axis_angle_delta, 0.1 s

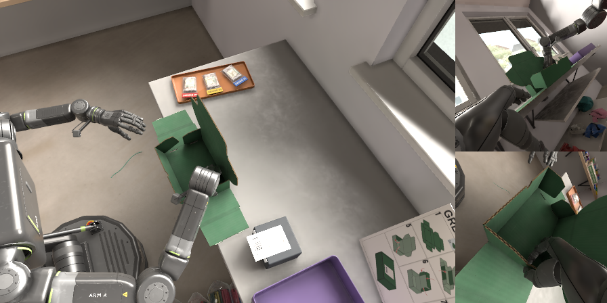R 628 -102 789, 29 -29 -91, 4 96 -29, 38, tips 20 44 123, 22 56 122, 3 138 115, -16 133 108, -28 100 105. L 435 264 741, 57 -50 -65, -48 44 -76, 96, tips 15 13 123, 21 -106 124, 4 -106 125, -13 -107 122, -28 -104 102. Base. Camera 480 -507 1817, 21 45 -87, 92 -40 1

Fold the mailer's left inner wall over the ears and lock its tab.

right position: -0.1 -0.1 -1.3; rotation: -0.92 0.37 -0.08 2.2; gripper: 2.3; thumb: 0.3 2.1 -1.0; index: -0.1 -1.1 -0.5; middle: 0.2 -0.2 0.1; ring: 0.0 0.0 0.0; little: 0.0 0.0 0.0
left position: 0.7 -0.2 -4.0; rotation: -0.56 -0.58 0.59 7.6; thumb: 0.0 0.0 0.0; index: 0.0 0.0 0.0; middle: -0.1 0.1 0.1; little: 0.0 0.0 0.1
base: 0.0 0.0 0.0
